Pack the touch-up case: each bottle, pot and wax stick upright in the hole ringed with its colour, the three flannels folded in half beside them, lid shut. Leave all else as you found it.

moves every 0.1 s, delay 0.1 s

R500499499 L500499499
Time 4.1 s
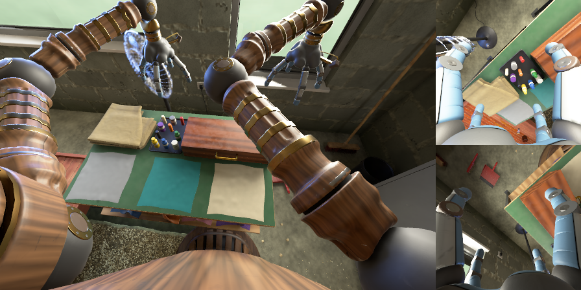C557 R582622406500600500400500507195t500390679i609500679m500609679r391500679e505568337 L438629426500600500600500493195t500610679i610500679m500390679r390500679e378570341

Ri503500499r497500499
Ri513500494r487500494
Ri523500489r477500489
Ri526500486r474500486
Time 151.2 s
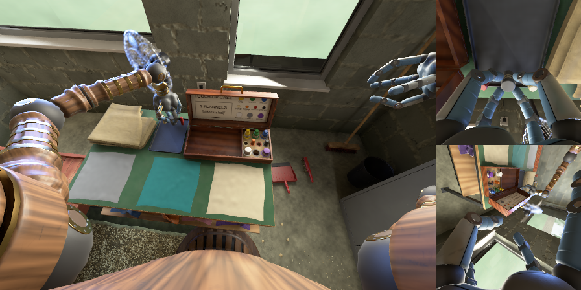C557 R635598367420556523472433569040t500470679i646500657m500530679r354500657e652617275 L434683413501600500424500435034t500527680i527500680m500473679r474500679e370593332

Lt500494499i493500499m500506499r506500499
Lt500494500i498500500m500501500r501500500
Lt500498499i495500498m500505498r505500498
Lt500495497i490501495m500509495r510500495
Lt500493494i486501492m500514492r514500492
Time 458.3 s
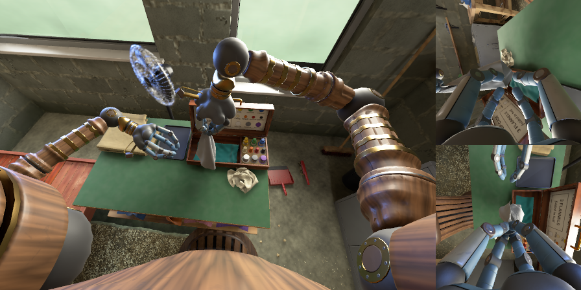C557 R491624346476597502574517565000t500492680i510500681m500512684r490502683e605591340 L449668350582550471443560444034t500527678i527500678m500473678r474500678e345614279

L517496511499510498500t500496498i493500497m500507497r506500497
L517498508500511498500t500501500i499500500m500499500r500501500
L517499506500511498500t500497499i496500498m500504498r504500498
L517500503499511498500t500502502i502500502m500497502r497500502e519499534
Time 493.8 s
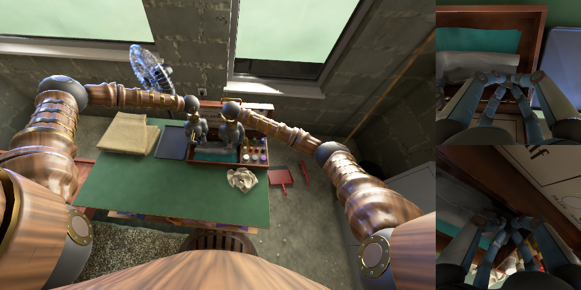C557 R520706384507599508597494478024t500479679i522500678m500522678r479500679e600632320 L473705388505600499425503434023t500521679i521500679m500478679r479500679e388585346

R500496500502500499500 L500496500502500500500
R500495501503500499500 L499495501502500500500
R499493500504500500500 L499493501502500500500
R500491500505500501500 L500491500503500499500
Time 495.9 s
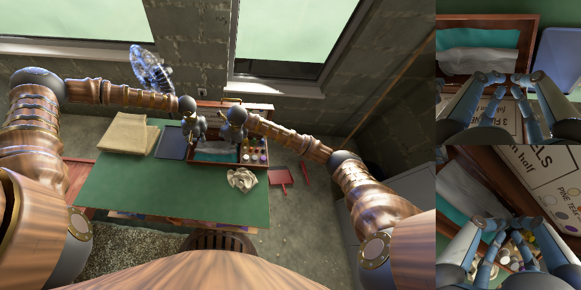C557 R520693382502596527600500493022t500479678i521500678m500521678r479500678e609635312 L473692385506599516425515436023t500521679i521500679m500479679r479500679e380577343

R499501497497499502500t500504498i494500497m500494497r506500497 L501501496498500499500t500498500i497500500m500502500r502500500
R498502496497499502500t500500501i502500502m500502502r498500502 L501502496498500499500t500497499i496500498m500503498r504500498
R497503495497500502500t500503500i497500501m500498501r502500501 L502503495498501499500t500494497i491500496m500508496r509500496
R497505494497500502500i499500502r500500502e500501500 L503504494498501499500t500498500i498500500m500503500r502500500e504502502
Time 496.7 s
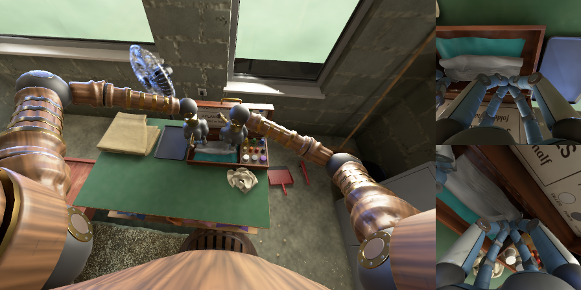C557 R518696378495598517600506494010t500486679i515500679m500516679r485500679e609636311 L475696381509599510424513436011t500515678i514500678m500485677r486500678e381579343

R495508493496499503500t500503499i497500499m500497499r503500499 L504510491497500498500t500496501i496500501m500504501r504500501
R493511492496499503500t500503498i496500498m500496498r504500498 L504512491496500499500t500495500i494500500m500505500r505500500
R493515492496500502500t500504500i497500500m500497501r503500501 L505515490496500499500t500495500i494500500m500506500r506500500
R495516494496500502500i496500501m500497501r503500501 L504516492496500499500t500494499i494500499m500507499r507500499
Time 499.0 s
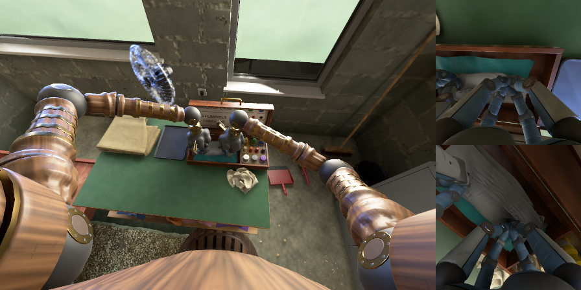C557 R514710371488599500599512493000t500491679i509501680m500510679r491501679e605642307 L478710373511599496425506434000t500509679i509499680m500489680r491499680e385590343

R499499494496500500500 L499500493497500500500
R499500494496500500500 L499499493497500500500
R499500493496500500500 L499499493497500500500
R499500493496500500500 L499499493497500500500
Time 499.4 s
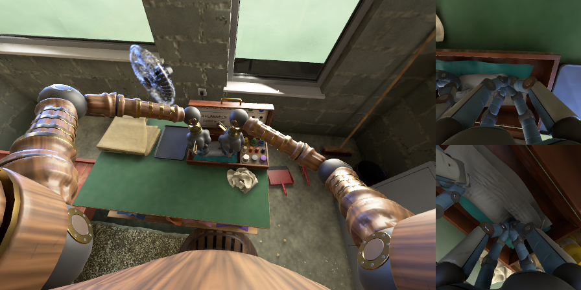C557 R514710369488599495599512492000t500491679i509501680m500510679r491501679e604642308 L478710371511599492425503434000t500509679i509499680m500489680r491499680e385591343

R499500494496500500500 L499500493498500500500
R499500494496500501500 L499500494498500500500
R499500494496500501500 L499499494498500500500
R499500494497500500500 L499499494498500500500
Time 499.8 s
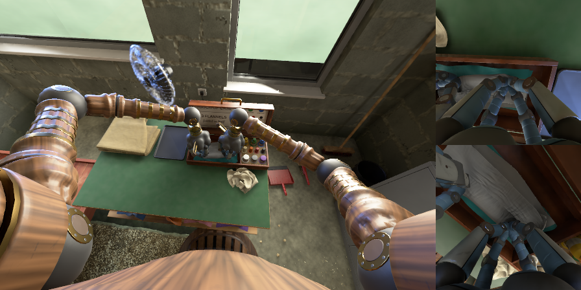C557 R513710366487598489599512491000t500491679i509501680m500510679r491501679e603643308 L478710368511599489425501434000t500509679i509499680m500489680r491499680e385591343

R499500494497500500500 L499500495498500500500
R499500495497500500500 L498500496498500500500
Re500496504 L499499497
hold
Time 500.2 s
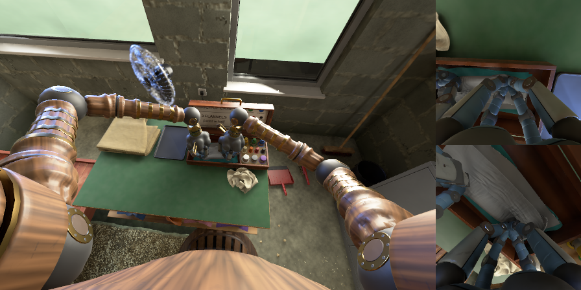C557 R513710364486598484599512491000t500491679i509501679m500510679r491501679e603643308 L478710366511598486425499434000t500509679i509499680m500489680r491499680e384592342

hold
L499500499
hold
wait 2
R500495499501500500500 L500496499
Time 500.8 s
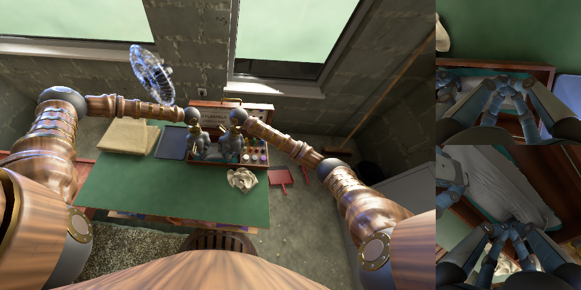C557 R513710363487598484599512491000t500491679i509501679m500510679r491501679e603642309 L478710366511598485425498434000t500509679i509499680m500489680r491499680e384592342

R500490499502500500500 L500491499501500500500e501492503
R500488500502500500500 L500488500
R499487500502500500500 L499487500501500500500
R500486501504500500500 L498486501502500499500
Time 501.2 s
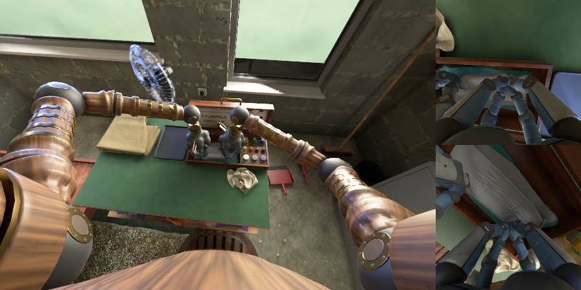C557 R514706364486598486599512491000t500491679i509501680m500510679r491501679e604642308 L478706366511598486425499434000t500509679i509499680m500489680r491499680e384589343

R501485502505500500500 L499486502504500498500
R502485503505500501500 L498486503505500498500
R503486505505500502500t500520487i471500480m501472480r527500481 L497487505505500498500
R503487506505500502500t500513491i480501487m501481487r519501488e508495499 L496488506504500497500
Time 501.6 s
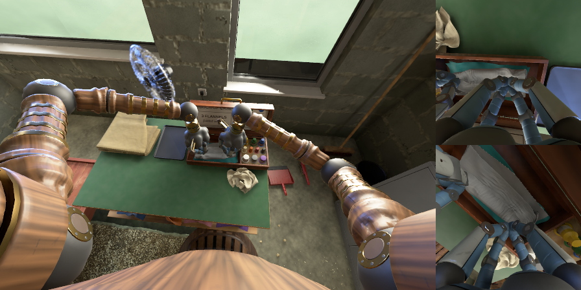C557 R514699366485599493599514492000t500491679i509501680m500510679r491501679e607641308 L478700368513599492425505434000t500509679i509499680m500489680r491499680e381585342

R504489507505500501500t500507495i489501493m501490493r510501494e508494501 L496488506504500497500t500477485i465501474m500534476r534501475
R504491507504500501500t500503498i495501497m500495497r504501498 L495490507503500498500t500483489i474500482m499525483r525500483
R503492506503500501500t500503498i495501497m500495497 L496493505502500499500t500490493i483499489m499516490r516499490
R501495503r504502498 L498496502t500496497i493499495m499507496r506499496
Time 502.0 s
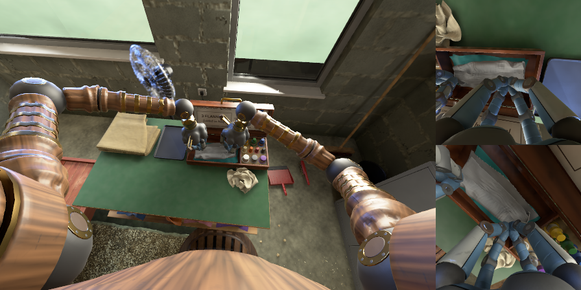C557 R516695369483599500598517493003t500490679i511501680m500512680r489501679e610639307 L476695371516599497425511435001t500510679i509499680m500489680r491500680e376582339

R500499500501500500500r505501497 L499498500501500500500t500497497i494499496m499506496r505499496
Lm499506496
Rr505501497
Ri495500496
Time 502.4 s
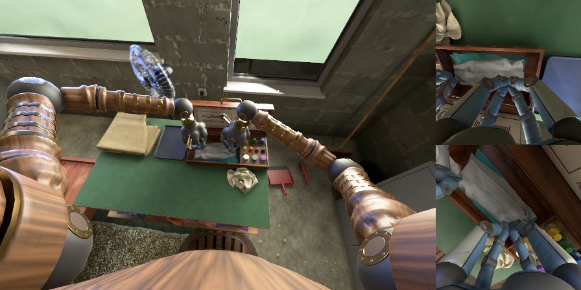C557 R517694370483598501598517493003t500489679i511501680m500513680r489501679e611639307 L476694372516599498425511435004t500511679i510499680m499488680r489499680e376582339

R499500500502499499500m500494496 L500502500501500500500t500496498r506500497
R498501502503498498500 L501505500503500500500m500506497
R498503503504498498500r504501497 L501506500504500501500e504500503
R498504503505498498500m500495497 L501507501505500501500i494500496
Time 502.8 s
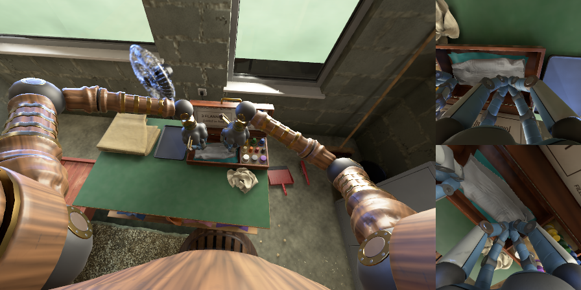C557 R516695371485599504599516495003t500490679i512501679m500513679r489501679e611639307 L476696372516599501425513435004t500511679i510499680m499488680r489500680e376582339

R498506503506497497500 L501509501505500502500
R498508503506496497500 L501510500505500502500
R498510503506496497500 L501511501506499502500
R498511502506497497500t500501499i498500500m500498500r501500500 L500511501506499502500
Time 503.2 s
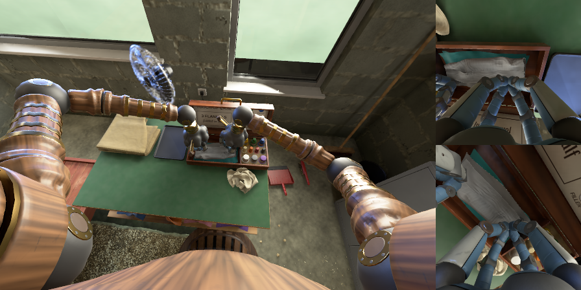C557 R516698373488599512599512502003t500490679i512501679m500513679r488501679e610639307 L477700373513599509425516436004t500511679i511499680m500488680r489500680e378584340

R498512502506497497500e500499501 L500512500505500501500t500497498
R499512502506496497500 L500512500505500501500r506500497
R499512501506497497500m500496499r503500500 L500511500505500501500i494499497e504507501
R499513500505497497500 L499510500
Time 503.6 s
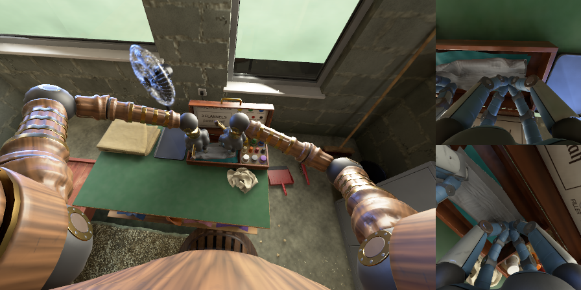C557 R516704375492598520599507508005t500489679i512501680m500513680r488501680e610639307 L477706374511598516425519437004t500512679i511499680m500488680r489500680e379588340

R499512500504497497500t500500499i500500498m500499498r500501499 L499510499502500500500r506500497
R499511500503498498500t500502497i495501496m500495495r503501496 L499508500502500499500
R499506501502499499500t500506496i489500493m500489493r509501493 L499504501502500499500
R499501502t500515491i476500485m500477485r522500485 L499501503t500492495i487500493m500512493r512500493
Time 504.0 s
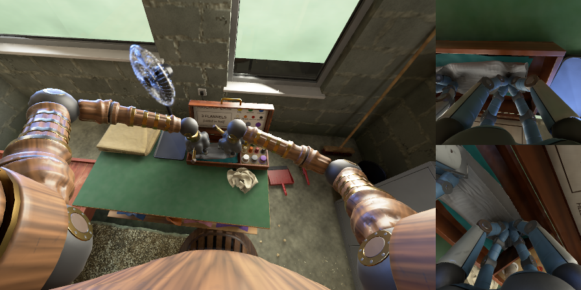C557 R516709375495597525599503511004t500489678i512501679m500513679r488501678e610640306 L477710375512597519425521438004t500512679i511499680m500488680r489500680e380591339

R500499503502500500500t500522485i466500475m500466475r532500476 L500500504501500500500t500483490i474500484m500525484r525500484
R500499504t500522485i466500475r532500476 L500500505t500475484i463500473m500536473r536500473
R500499504502500500500m500467476r532500477 L500499505501500500500t500475484i463500473m500536473r536500473
R500499504e500497504 L500499505502500500500
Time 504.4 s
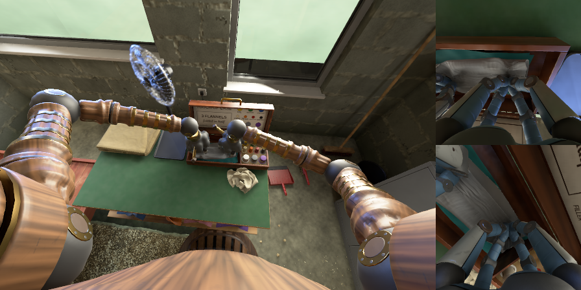C557 R516709377495596527599502512000t500491677i509501678m500510677r490501677e609640306 L477710377512597520425522438001t500509678i509499679m499489679r491500679e380592340

R500499504502500500500m500467476e500497504 L500499505t500476484
R499499504t500522486e499498503 L500499506501500500500
R499500504502500500500i466499475m500466476r532499476 L500499507501500500500i463501473m501536474
R500500505 L500500506501500500500i463501472r536501473
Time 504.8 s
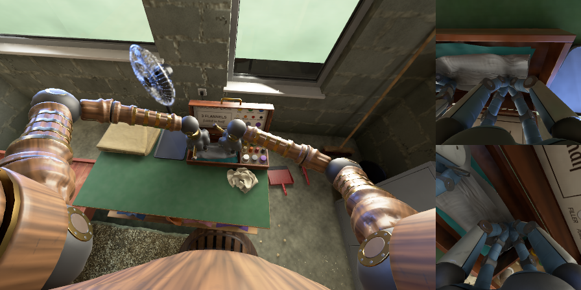C557 R516709380495596529599502512000t500491677i509501678m500510678r491501677e610639307 L477710380511597522425523438000t500509678i508499680m499489679r491499679e381592340

Rt500522485m500466475r533499476 L499500503501500500500t500475484m501537473
R500499500501500500500
Li462501472
Lr537500473
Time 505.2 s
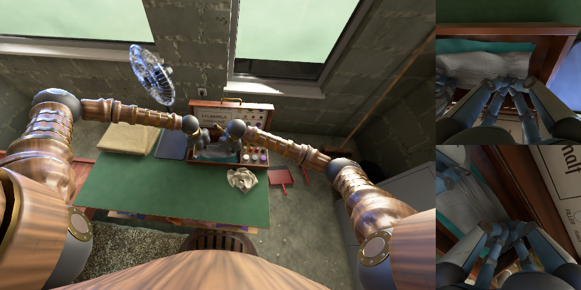C557 R516709381495595531599502512000t500491678i509500678m500510678r491500678e610639307 L477710381511597523425524438000t500509679i508499680m499489679r491500679e381592340

hold
Li462501471
R499496498499500499500 L500497499
R498488497498499498500 L500492499499500499500r537501472
R497482497497497498500t500502501i496500501m500496501r503500501 L499488498498500499500
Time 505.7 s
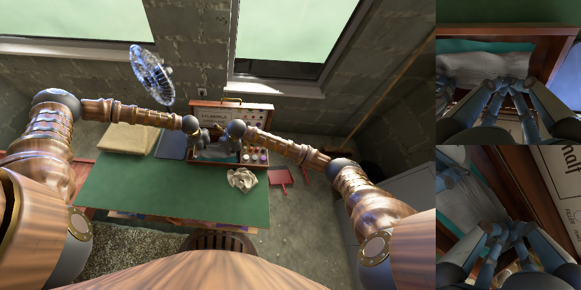C557 R516709381495595530599501512000t500491678i509500678m500510678r491500678e609639308 L477709381511597523425524438000t500509679i508499680m500489680r491499680e381592340

R498482496496495497500t500503501i495500502r504500501e499487514 L498485497497500499500e498486502
R497482495496493496500t500497500i503500499m500503499r497500500e498484516 L497483497497501498500t500479487i468501478m500531479r531501479e494485501
R496483494496492496500i502500497m500501497e497484516 L497482497497501495500t500476484i464501473m500536474r535501474e487487496
R496483494496491496500t500500498i501500497m500500497r500500498 L495482495497501493500t500477485i466501475m501533476r533501476
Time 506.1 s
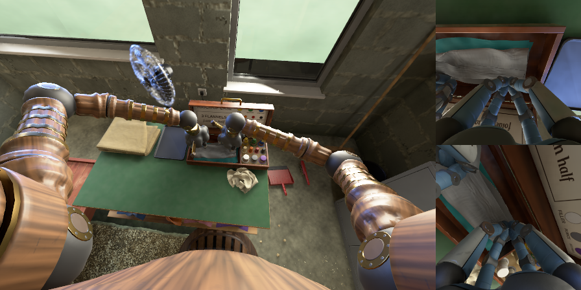C557 R515701379497597525598498519004t500488681i511500682m500512682r488500681e609634313 L477703381513597520425523438001t500509679i508499680m499489680r491499680e379587340

R496483494495490495500t500498499i503500499m500502499r497500499 L492481495497501493500t500486491i479501485m501522486r521500486
R496484494495490495500t500497500i504500500m500503500r496500500 L491481494496501492500t500498497i496501495m501505495r504500495
R496486494495490495500t500496500m500504500r495500500 L491482493496501492500t500505499i506500498m500496499r495500499
R496487494495490495500t500496500i504500500m500504500r496500500 L489483493496501492500t500504499i504500499m499497499r496499499
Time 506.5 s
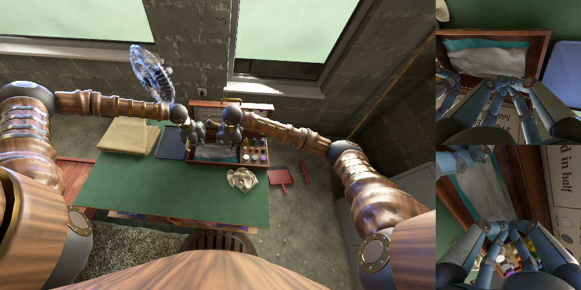C557 R514694376501598518594493534009t500486679i514500679m500514679r486500679e607628320 L475695378524596514427528438002t500510679i510499680m500489680r490500680e370582335

R496489494496490495500t500496500i504500500m500504500r496500500e493484516 L488484492496501493500t500505500i505500500m499496500r495499500
R496492495496490496500t500496500i504500500m500504500r496500500 L487485492497502493500t500504500i504500500m500497500r496500500
R496494495496491496500t500497500i504500500m500504500 L488487492497502493500e483493484
R497495496496493496500t500497500i504500500m500504500r496500500 L489489492497501494500t500502500i503500500m500498500r497500500
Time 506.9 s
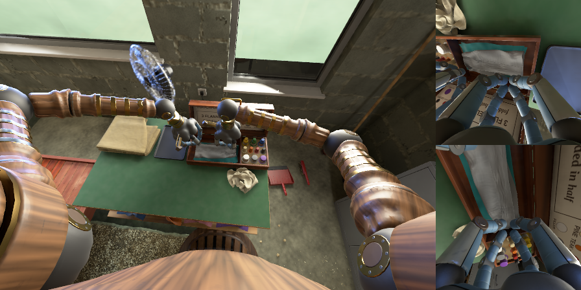C557 R513689374506599512587489549018t500481679i519500679m500519679r481500679e605622326 L470688375535593509429532438012t500516679i515499679m499484679r485499679e361578327

R497497496497494497500 L490490493497500495500i501501500m501499500r499501500
R498499497498495498500 L492493494498500496500
Rt500499500
Lt500499500
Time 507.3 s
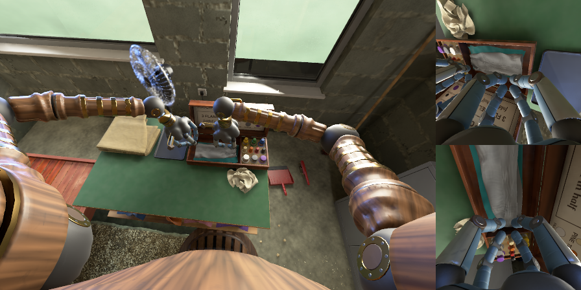C557 R512688373509599508581488558025t500478679i522500679m500522679r477500679e602619329 L466683373542591505431535437015t500518678i517500679m500483679r483500679e355577321

hold
L500499499
hold
hold
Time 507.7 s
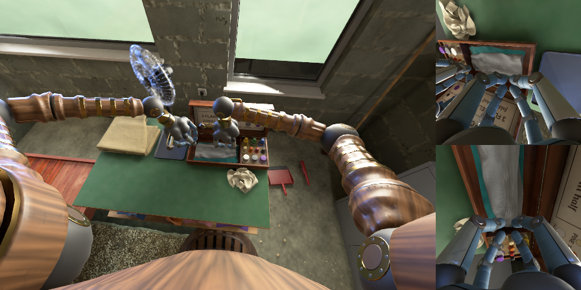C557 R512688373509599508581488558026t500477679i523500679m500523679r477500679e602619329 L466683372542591505431535437014t500517678i517500679m500483679r483500679e355577320

hold
L499500499
hold
hold
hold
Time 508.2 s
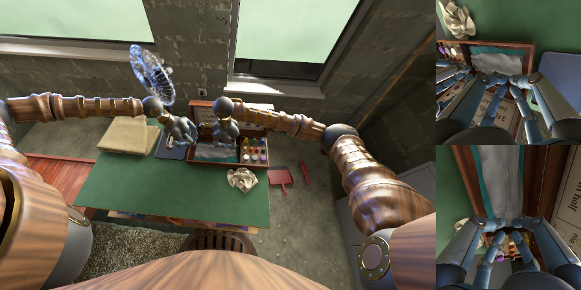C557 R512688373509599508581488558026t500477679i523500679m500523679r477500679e602619329 L466683372542591505431535437014t500517678i517500679m500483679r483500679e354577320

R502503499t500498500i502500500m500502500r499500500
R505506500499499501500t500497500i503500500m500503500r497500500
R507508501498498501500t500497500i504500500m500504500
R508510501498498501500t500498500r497500500
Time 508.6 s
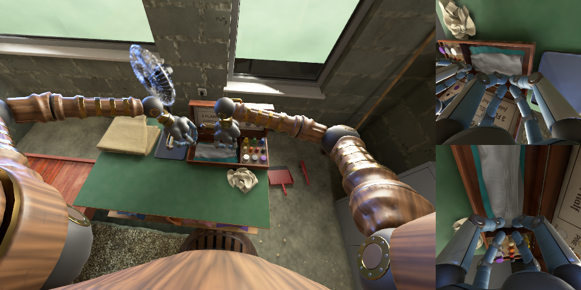C557 R513690373508599507580489559030t500475679i524500679m500524679r476500679e603620328 L466683372542591505431535437014t500517678i517500679m500483679r483500679e355577320

R507512501498498502500t500496500i504500500m500504500r496500500
R507512500498497502500t500497500
R506513500497497502500t500495500i505500500m500505500r494500500e505502496
R505514500497497502500t500498500i503500500m500503500r497500500e504502497
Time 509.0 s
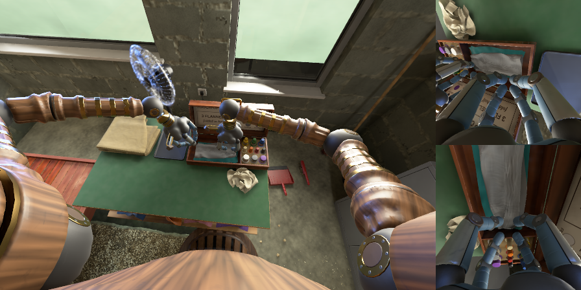C557 R516696373506600504578493562037t500471679i528500679m500528679r472500679e605622325 L466683372542591505431535437014t500517678i517500679m500483679r483500679e354577320

R504515500498498502500t500495500i506500500m500506500r494500500e502504496
R502514500498498502500t500496500
R501514499
R500514499
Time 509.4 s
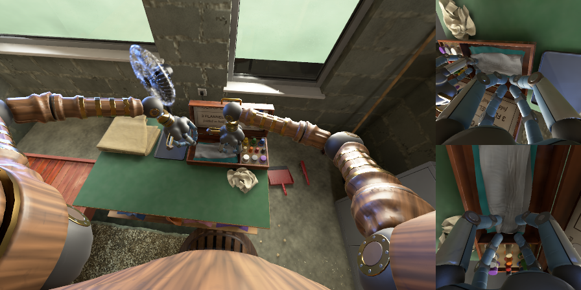C557 R518703374503600500576498565048t500466679i534500679m500534679r466500679e606623324 L466683372542591505431535437014t500517678i517500679m500483679r483500679e354577320

R500513499
R500512499
R500510499
R500508499
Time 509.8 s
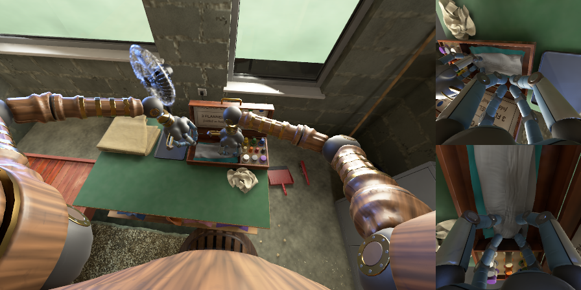C557 R518709374503600500576498565049t500466679i535500679m500535679r465500679e605626322 L466683372542591505431535437014t500517678i517500679m500483679r483500679e354577320

R500504499
hold
hold
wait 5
R500501499
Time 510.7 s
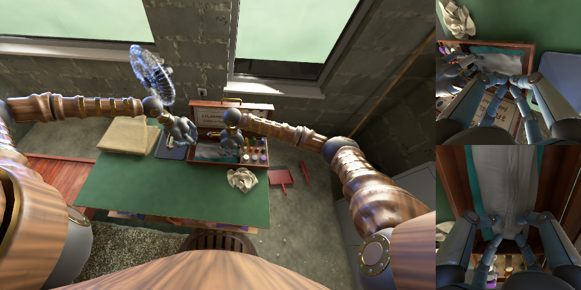C557 R518710374503600500576498565049t500466679i535500679m500535679r465500679e605627322 L466684372542591505431535437014t500517678i517500679m500483679r483500679e354577320

Rt500503500i497500500m500498500r503500500
Rt500505500i495500500m500496500r505500500
Ri495500500
Rt500505500i495500500m500496500r505500500
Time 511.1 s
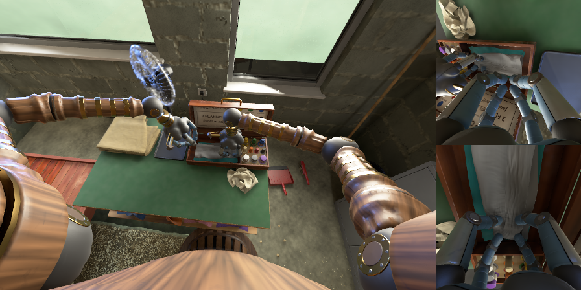C557 R518711374503600500576498565044t500469679i532500679m500533679r468500679e605627322 L466684372542591505431535437014t500517678i517500679m500483679r483500679e354577320

Rt500505500i495500500m500495500r505500500
Rt500505500i495500500r505500500
Rt500505500i494500500m500495500r505500500
Rt500505500i494500500m500495500r505500500
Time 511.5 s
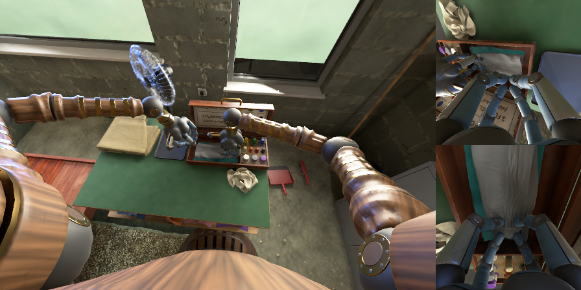C557 R518711374503600500576498565034t500475679i527500679m500528679r473500679e605627322 L466684372542591505431535437014t500517678i517500679m500483679r483500679e354577320

Rt500505500i494500500m500495500r505500500
Rt500505500i494500500m500494500r506500500
Rt500505500i493500499m500494500r506500500
Rt500505500i493500499m500494499r506500499
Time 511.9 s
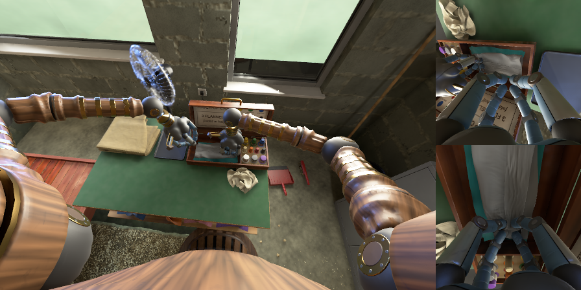C557 R518711374503600500576498565023t500481679i520500680m500523680r479500679e605627322 L466684372542591505431535437014t500517678i517500679m500483679r483500679e354577320

Rt500505500i493500499m500493499r506500499
Rt500505500i494500500m500493499r506500500
Rt500506500i493500499m500493499r505500500
Rt500506500i493500499m501493499r505500500
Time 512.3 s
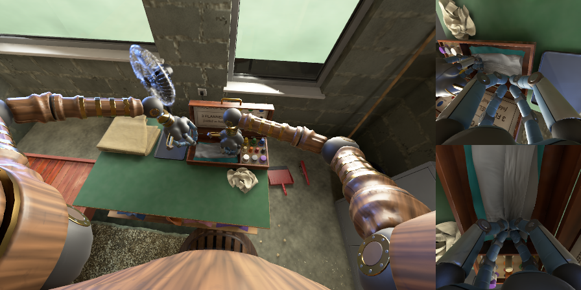C557 R518710374503600500576498565012t500486680i515500680m499518680r485500679e605627322 L466684372542591505431535437014t500517678i517500679m500483679r483500679e354577320

Rt500507499i492500498m501493499r507500499
Rt500502499i496499498m500493499r508499499
R500501499t500502498m500492498r509499499
Rt500506497i493499497m500495497r506499497
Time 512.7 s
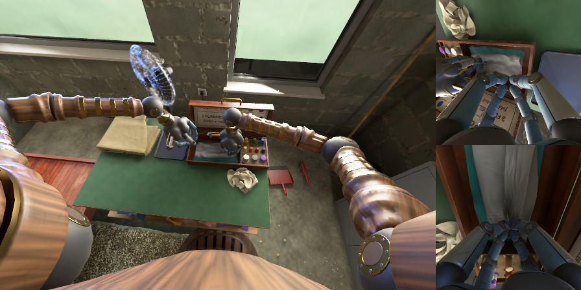C557 R518710374503600500576498565008t500487681i515501681m500515681r487501682e605627322 L466684372542591505431535437014t500517678i517500679m500483679r483500679e355577320

Rt500516492i480500489m500483489r518499488
Rt500524486i467500479m500471480r530499478
Rt500529481i460499470m500463472r538498470
Rm501465475
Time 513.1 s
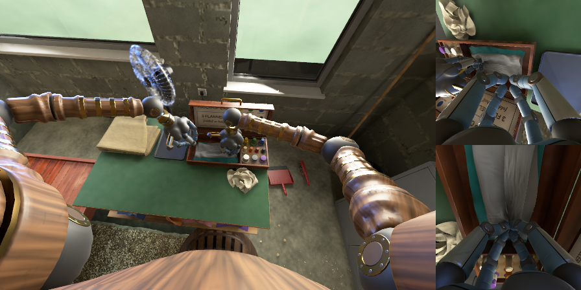C557 R518710374503600500576498565002t500490680i513501681m499512679r489503680e605627322 L466684372542591505431535437014t500517678i517500679m500483679r483500679e355577320

Rr536497472
hold
hold
R500498499
R500495499e500495504
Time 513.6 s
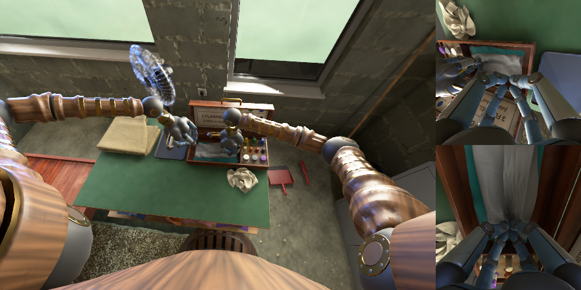C557 R518710374503600500576498565002t500490680i513501681m499511679r489502680e605627322 L466684372542591505431535437014t500517678i517500679m500483679r483500679e355577320

R500492500
R500490499
R500489498
R499488499
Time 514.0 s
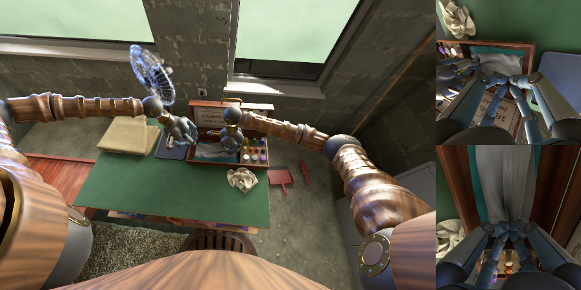C557 R518707373503600500576498565001t500490680i513501681m500511679r489502680e606625323 L466683372542591505431535437014t500517678i517500679m500483679r483500679e354577320

R499488499
R500489499
R500489499
R500489499
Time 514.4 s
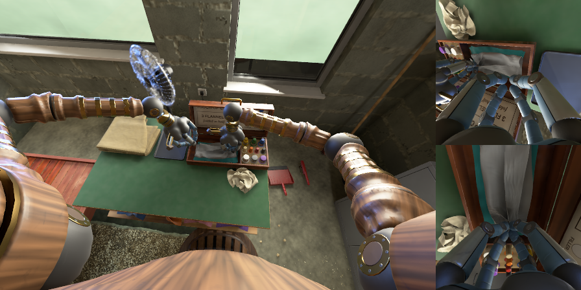C557 R518702374503600500576498565001t500490680i513501681m500511679r489502680e607624323 L466683372542591505431535437014t500517678i517500679m500483679r483500679e354577320

R500491500
R500493500
R500496499
hold
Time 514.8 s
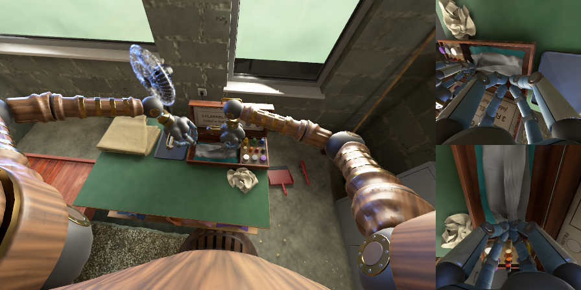C557 R518698374503600500576498565001t500490680i513501681m500511679r489502680e607623324 L466683372542591505431535437014t500517678i517500679m500483679r483500679e354577320

hold
R497494498e499495504 L497498497500500499500
R495489498e498493506 L495497496500501498500t500501500i501500500m500499500r499500500
R493486498500500501500 L493496496499501498500
